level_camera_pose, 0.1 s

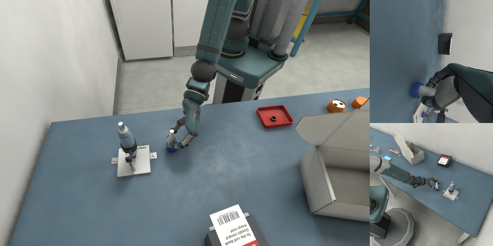R -35 530 354, -69 68 -25, 33 0 -94, 21, tips 15 27 124, 21 64 125, 4 62 126. Base. Camera 576, 0 78 63, 100 0 0
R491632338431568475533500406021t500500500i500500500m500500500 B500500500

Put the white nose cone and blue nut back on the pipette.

R490624338431568476533500406006t501511498i500493498m500497499
